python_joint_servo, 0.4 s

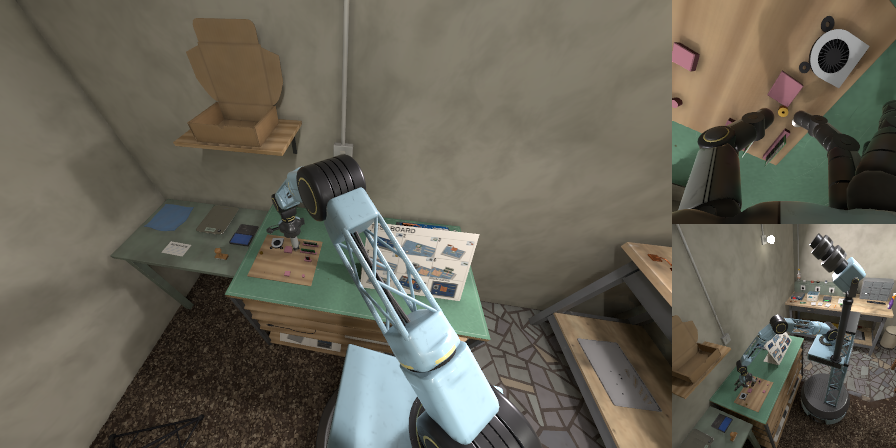R joints -47 60 1 76 -1 44 12, 605 592 866, -1 0 -100, 81 59 0, 26, tips 0 -26 176, 30 124 157, 0 24 178, -30 125 157. Torso joints 591. Base. Head 15 48. Camera 16 224 1741, 65 17 -74, 26 -97 0
arm.servo_j([-0.812, 1.046, 0.022, 1.327, -0.019, 0.772, 0.211])
arm.gripper.move(0.026)
arm.move_thumb(0.000, -0.026, 0.176)
arm.move_index(0.030, 0.124, 0.157)
arm.move_middle(0.000, 0.024, 0.178)
arm.move_ring(-0.030, 0.125, 0.157)
torso.move(0.591)
base.move(0.000, 0.000, 0.000)
head.move(0.260, 0.836)

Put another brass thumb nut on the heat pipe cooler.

arm.servo_j([-0.813, 1.066, 0.021, 1.326, -0.020, 0.753, 0.213])
arm.move_ring(-0.030, 0.124, 0.158)
